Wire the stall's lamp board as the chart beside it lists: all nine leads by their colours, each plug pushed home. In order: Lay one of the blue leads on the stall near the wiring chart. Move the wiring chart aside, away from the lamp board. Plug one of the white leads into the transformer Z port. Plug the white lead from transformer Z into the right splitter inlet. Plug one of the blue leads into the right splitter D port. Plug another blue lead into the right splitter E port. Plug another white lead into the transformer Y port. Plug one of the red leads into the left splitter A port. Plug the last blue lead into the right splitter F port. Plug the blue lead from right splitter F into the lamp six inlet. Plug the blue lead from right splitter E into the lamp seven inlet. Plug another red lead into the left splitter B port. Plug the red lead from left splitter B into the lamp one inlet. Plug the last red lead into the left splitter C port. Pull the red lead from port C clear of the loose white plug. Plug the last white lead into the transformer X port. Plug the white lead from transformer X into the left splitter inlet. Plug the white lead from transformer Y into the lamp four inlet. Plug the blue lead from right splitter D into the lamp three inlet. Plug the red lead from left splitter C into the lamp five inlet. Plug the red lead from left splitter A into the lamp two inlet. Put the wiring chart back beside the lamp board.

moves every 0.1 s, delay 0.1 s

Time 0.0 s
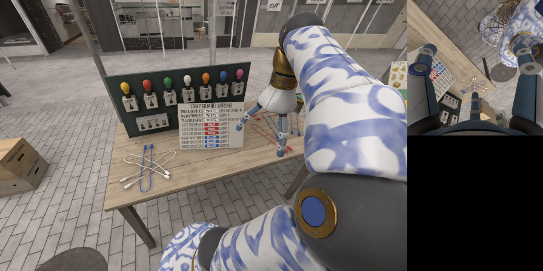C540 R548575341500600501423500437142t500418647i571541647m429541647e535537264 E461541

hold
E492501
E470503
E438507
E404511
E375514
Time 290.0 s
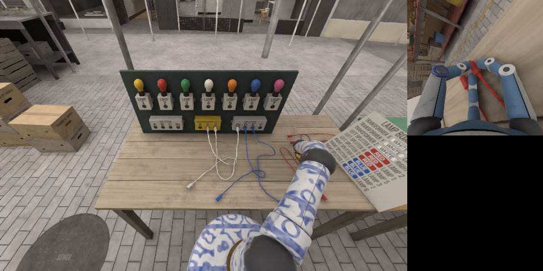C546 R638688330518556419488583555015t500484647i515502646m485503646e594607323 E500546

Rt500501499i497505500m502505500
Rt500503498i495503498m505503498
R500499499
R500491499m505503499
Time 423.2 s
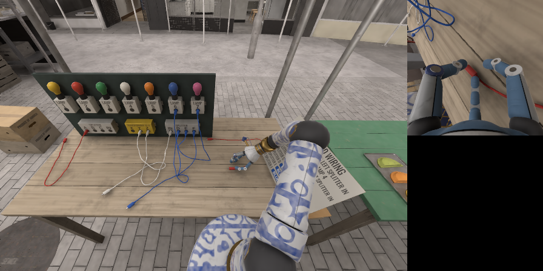C546 R546686377430572496572570503034t500474647i522513647m479511646e575581328 E500546

R486502498
R482501496
R477500495m499502501
R473500495
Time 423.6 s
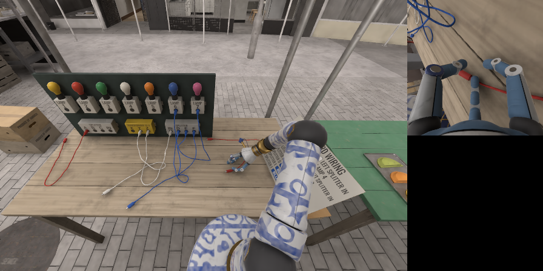C546 R540687376431572497572570503034t500474647i522513647m478512646e573579328 E500546

R471500494m498502501
R473498494
R485492496
R502484498m499502501
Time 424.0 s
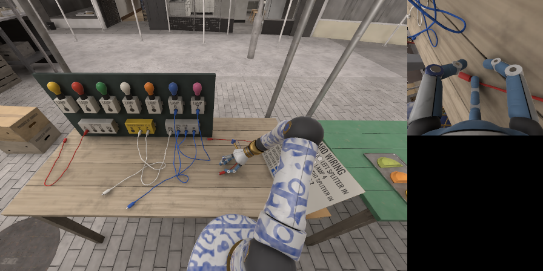C546 R529687373431572497572569503035t500474647i522513647m478513647e569576328 E500546

R523479495m500501501
R539479489m501499500
R547479487
R545480487
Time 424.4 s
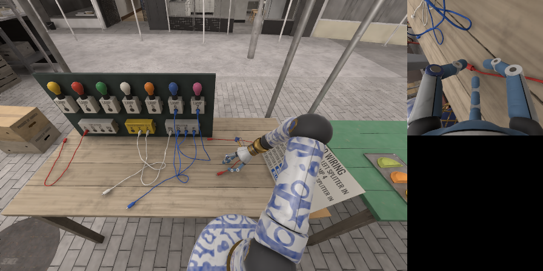C546 R542677370431572497572569503036t500474647i522513647m477514647e573570322 E500546

R528487491
R511495497
hold
hold
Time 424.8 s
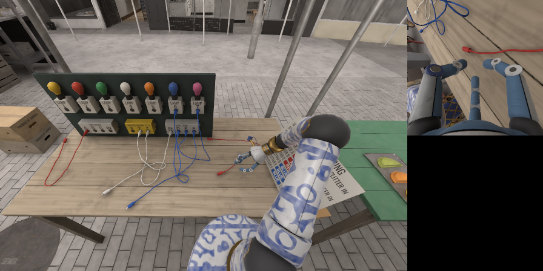C546 R549674368431572497572570503035t500474647i522513647m478513647e576568319 E500546

hold
R497500501500498501500
R491501505499492505500e505515508
R485503509499484509500e509530515
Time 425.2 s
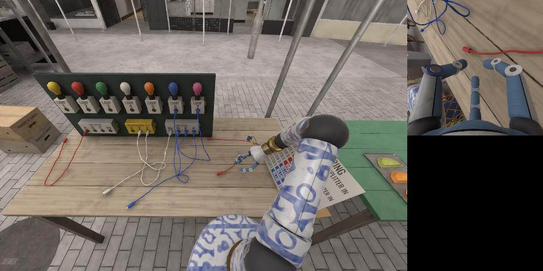C545 R548674368429570493570572506035t500474647i522513647m478513647e576571321 E500546

R484505510498480511500e510541520
R486505508498480511500e508544520
R491504505498483510500e506541516
R496503503498488507500e504530510
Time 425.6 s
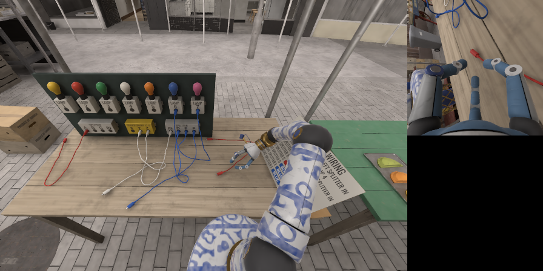C546 R542676371424557469553582522035t500474647i522513647m478513647e579587328 E500546

R499502501
hold
hold
hold
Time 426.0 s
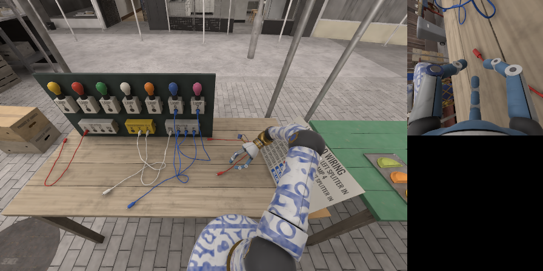C546 R542676371424556466551583523035t500474647i522513647m478513647e580591329 E500546

R486507494
R472514488
R464517485
R467515486
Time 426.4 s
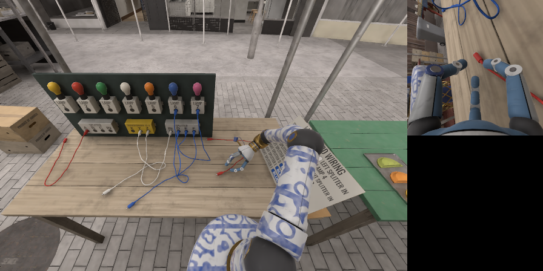C546 R530682367424556466551583523035t500474647i522513647m478513647e578590330 E500546

R480509491
hold
hold
R500500500
R499501499
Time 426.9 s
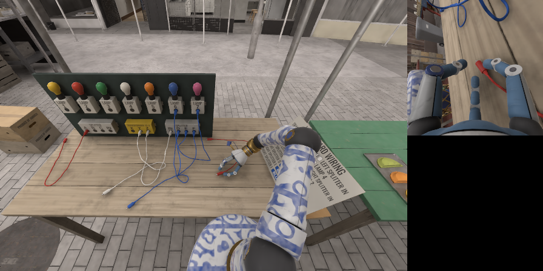C546 R527684365424556466551583523035t500474647i522513647m478513647e577590331 E500546

R496505498
R494510497
R495512497
R498512499
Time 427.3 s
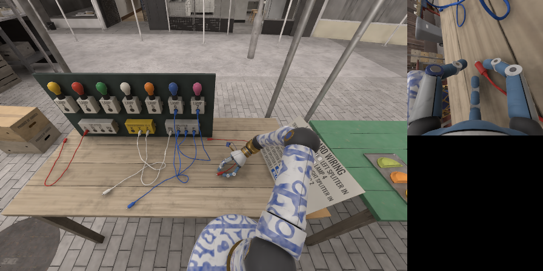C546 R525686364424556466551583523035t500474647i522513647m478513647e576592331 E500546

R500512500
R500511500
R499509499t500503500i498503501m503503500
Rt500505500i496504502m505504501
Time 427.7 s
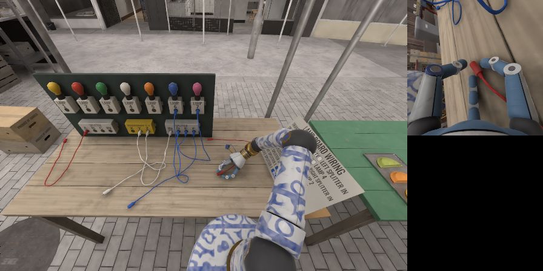C545 R526690365424556466551583523031t500475647i522505645m478505645e576594332 E500546

Rt500505500i495505502m506505501
Rt500505500i494505501m506505501
Rt500505500i494505501m506505501
Rt500505500i494505501m506505501
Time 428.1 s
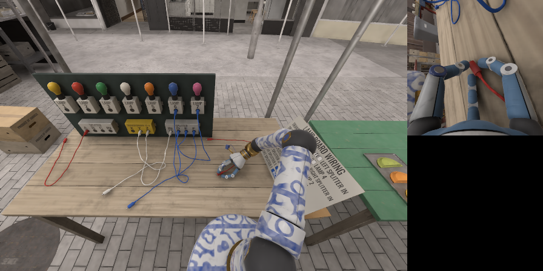C545 R526690364425556467551583523022t500481647i519503645m481503645e576594332 E500546

Rt500505500i494505501m506505501
Rt500505500i494504501m506504501
Rt500500499i494504501m506504501
Rt500502499i498506500m502506500
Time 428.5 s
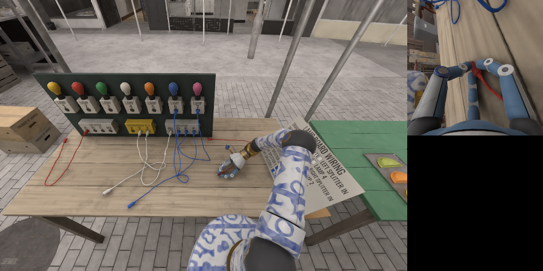C545 R525690364424556466551583523014t500485647i515502646m485502646e576594332 E500546

Rt500505497i494504498m506504498
Rt500506498
R499502500i495503499
R500496500t500504499m505503499
R500487500
